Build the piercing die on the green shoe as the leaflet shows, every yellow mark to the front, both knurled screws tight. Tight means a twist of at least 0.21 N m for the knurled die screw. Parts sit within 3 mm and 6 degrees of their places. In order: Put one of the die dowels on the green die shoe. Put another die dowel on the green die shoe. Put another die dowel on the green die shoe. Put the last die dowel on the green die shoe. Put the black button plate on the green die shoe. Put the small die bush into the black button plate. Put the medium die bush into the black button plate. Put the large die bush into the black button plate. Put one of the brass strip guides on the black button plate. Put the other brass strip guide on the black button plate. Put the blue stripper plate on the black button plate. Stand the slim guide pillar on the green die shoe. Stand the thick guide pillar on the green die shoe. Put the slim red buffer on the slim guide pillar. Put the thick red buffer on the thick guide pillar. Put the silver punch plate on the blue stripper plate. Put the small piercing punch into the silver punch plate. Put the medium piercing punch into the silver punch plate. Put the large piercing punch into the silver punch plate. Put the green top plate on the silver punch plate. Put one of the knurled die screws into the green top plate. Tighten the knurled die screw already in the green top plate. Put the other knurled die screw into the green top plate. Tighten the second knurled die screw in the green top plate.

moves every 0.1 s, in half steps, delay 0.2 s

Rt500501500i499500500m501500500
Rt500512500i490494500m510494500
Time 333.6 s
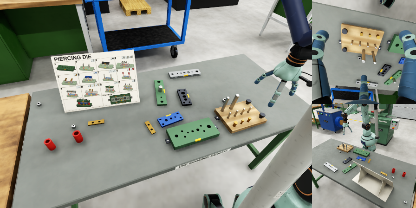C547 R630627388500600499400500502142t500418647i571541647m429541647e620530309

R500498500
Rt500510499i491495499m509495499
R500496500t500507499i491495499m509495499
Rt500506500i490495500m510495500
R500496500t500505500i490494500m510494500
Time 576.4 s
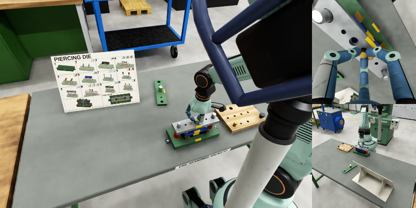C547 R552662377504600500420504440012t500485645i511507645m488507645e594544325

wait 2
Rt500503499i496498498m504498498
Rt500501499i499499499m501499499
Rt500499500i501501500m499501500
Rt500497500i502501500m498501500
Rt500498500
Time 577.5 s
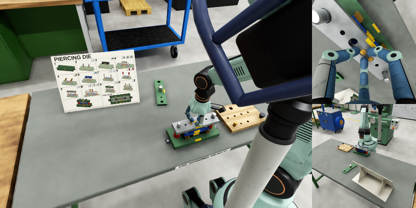C547 R552663377504600500420504440017t500482645i513508645m486508645e593545326

R502482500i503502501m497502501
R506464501t500496500i504502501m496502501
R523452504
R542450507
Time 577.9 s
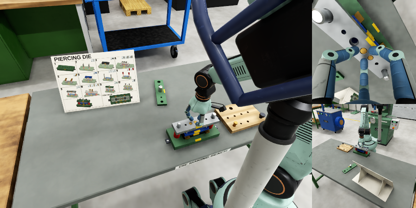C547 R552660377504600500420504440024t500480646i517510646m483510646e594544325

R565462512500500502500
R586478516
R601492520
R611502523500500500500
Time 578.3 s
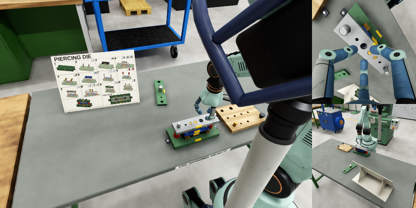C547 R563651379502600501420502440029t500477646i519511646m480511646e599543316

R613516522
R611526523502500500500
R607538521
R598546519500500498500
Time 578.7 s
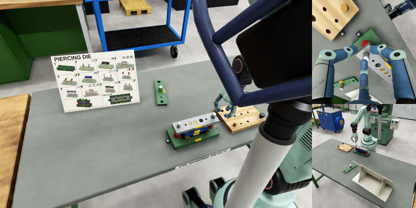C547 R586652383501600500420501440030t500477646i519511646m480511646e597543310

R576556516500500498500
R555562511
R531556505
R512546502
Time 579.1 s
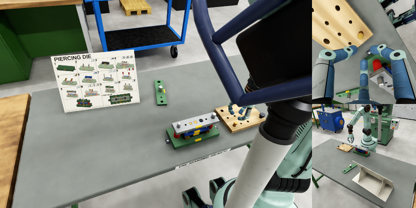C547 R605663387499600500420500440030t500477646i520511646m480511646e594544320

R502526500
hold
hold
R500502500
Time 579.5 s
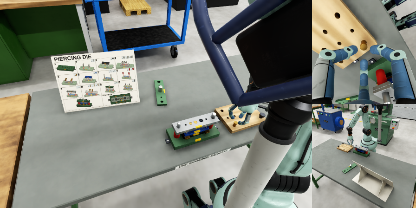C547 R608671387500600500420500440030t500477646i520511646m480511646e595545328

hold
R500502500
R502514502
R502530502498500502500t500503500i498499500m502499500
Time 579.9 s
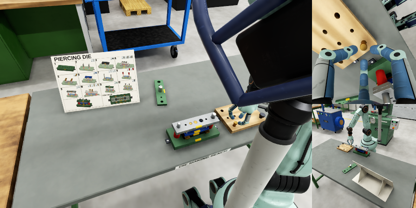C547 R608671387500600500420501440030t500477646i520511646m480511646e595545328

R502538502t500502500i496498499m503498499
R500534500t500503500i498499500m502499500
R500518498i497498499m503498499
R500506498t500501501i500500501m500500501
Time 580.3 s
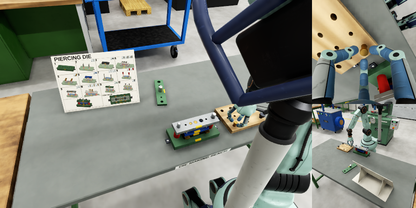C547 R608676387499600500420499440026t500479646i518510646m482511646e596546334

Rt500502500i497498499m503498499
Rt500503501i497498501m502499501
Rt500505500i496498500m503498500
Rt500505500i497498501m503498501
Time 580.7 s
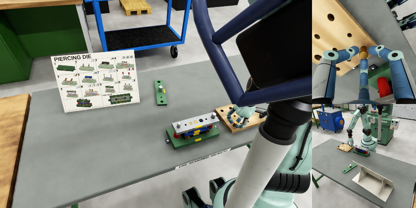C547 R608679387499600500420499440021t500481646i516509646m484509646e596547336

Rt500505500i496498500m504498500
Rt500502499i497498499m502499499
Rt500505497i493496496m506497496
Rt500508495i489494493m510494494
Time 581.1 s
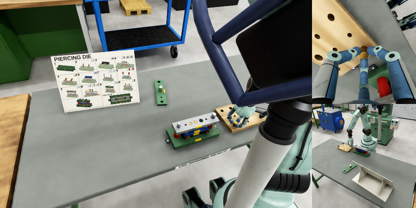C547 R608679387499600500420499440016t500484648i513508648m486508647e596547336

Rt500509495i489493493m511494494
Rt500508496i490494494
hold
hold
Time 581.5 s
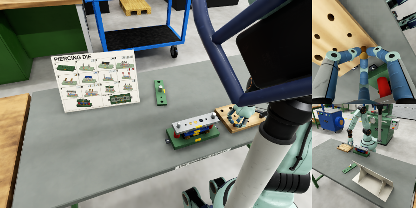C547 R608679387499600500420499440014t500485646i512507646m486508646e596547336

R500488500
R500474500
R500468500
R500466500
R492452499
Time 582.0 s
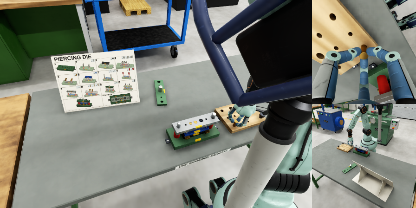C547 R608676387499600500420499440014t500485646i512507646m486508646e596546333

R481434497
R463420494
R442414491500500500500
R425414488
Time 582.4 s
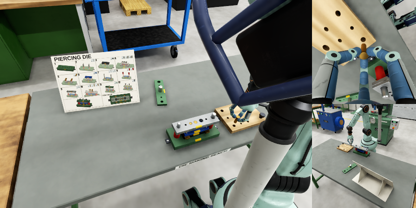C547 R606665387500600500420500440014t500485646i512507646m486508646e594544324

R417418485
R404432483
R396452482
R390478483
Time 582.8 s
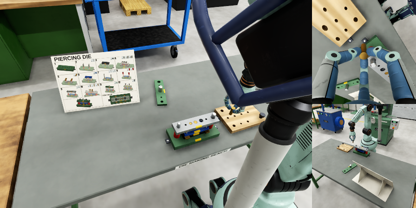C547 R591647385501600501420501440014t500485646i512507646m487508646e596543308

R392504483m510493495
R411528486
R434542491
R461548494
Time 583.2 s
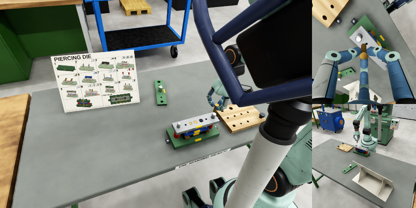C547 R569641381501600501420502440014t500485646i512507646m486508646e601543309

R483546497
R496528499
hold
hold
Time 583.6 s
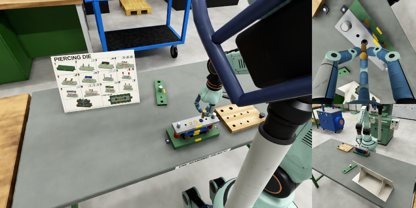C547 R559649380501600500420501440014t500485646i512507646m486508646e599543317

R500508500500500502500
R500514500501500504500
R500518500499500504500
R500518500
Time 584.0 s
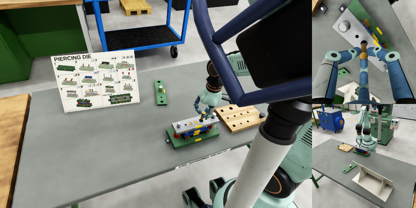C547 R559652380500600500420500440014t500485646i512507646m486508646e599543317

R500518500500500502500
R500518500
R500520500
R500524500
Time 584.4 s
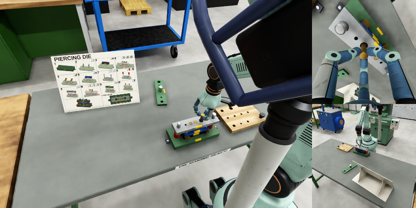C547 R559656380497600500420498440014t500485646i512507646m486508646e597543319

R500526500
R500522500
R500512500
Rt500507497i491493495m511494494
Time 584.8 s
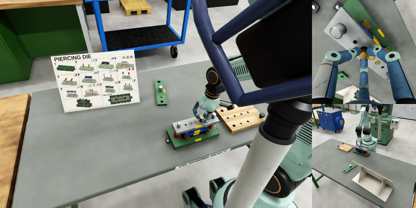C547 R559661380497600500420498440014t500485646i512507646m486508646e596544322

hold
hold
Rt500504499i495497498m506496497
Rt500501500i499500500m499500500
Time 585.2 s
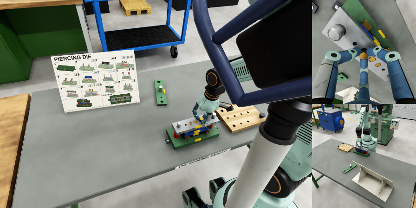C547 R559662380497600500420498440014t500485646i512507646m486508646e595544323

Rt500498500i502501500m498501500
Rt500495500i504502500m496502500
Rt500493500i507503500m496502500
Rt500492501i508504501m496502500
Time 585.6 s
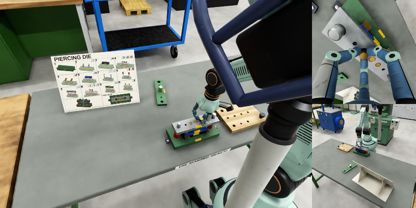C547 R559662380497600500420498440016t500485646i513508646m485509647e595544323

Rt500492501i508504501
Rt500493501i506504501
Rt500494501i505503501
hold
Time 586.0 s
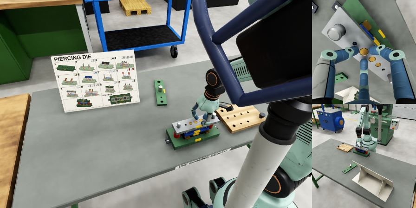C547 R559662380497600500420498440027t500479646i518510646m481511647e595544323

R500492500t500502500i497498499m505497498
R498472500t500506498i492495497m509495496
R492460513500504500500t500506498i492496497m507496497
R481462531500508500500t500501500i499500500m499500500
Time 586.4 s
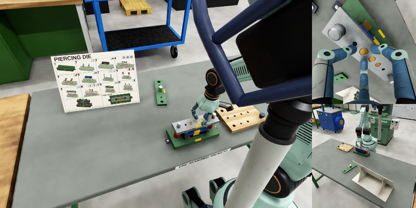C547 R559662380497600500420498440032t500475646i521512646m481511646e596544322

R466478554498512498500t500495502i506504502m492505502
R453498572498514498500t500493502i509505503m490506503
R445512586500516500500
R440514593500520500500
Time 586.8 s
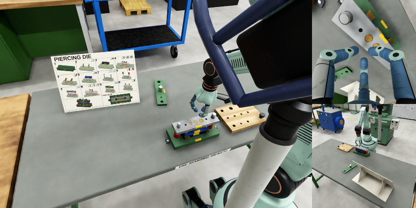C547 R555654386498600500417498444023t500478645i517510645m484509645e594544325

R437514597500522500500
R437516599502522500500
R437516599502522500500
R437516599502522500500
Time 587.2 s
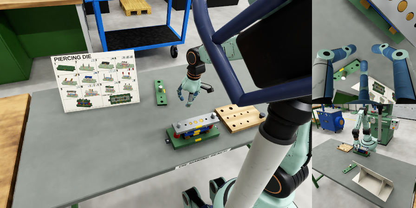C547 R542657406499600499410498457037t500473646i523513647m477513647e583551343

R437514599502522500500
R435514600502522502500
R437516597502520502500
R439516597502520500500
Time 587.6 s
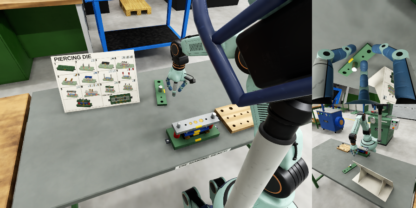C547 R529660428500600499404500472037t500473646i523513647m477513647e571565361

R447522584502518500500
R458532566502514502500
R473540543502508502500
R487546522500504502500
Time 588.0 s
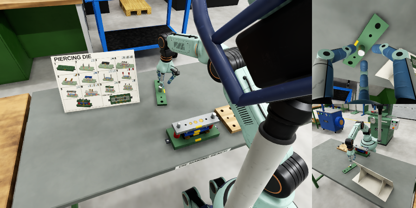C547 R516664448501600499401501487037t500473646i523513647m477513647e561586376

R495538507
hold
R500502500502500500500
hold
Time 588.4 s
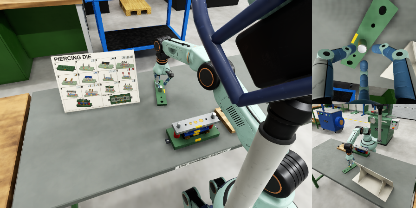C547 R512673454500600499400500491037t500473646i523513647m477513647e557598382

hold
R503524504
R505546505500502500500t500504500i497498500m503498500
R505552505t500504499i495497498m505497498
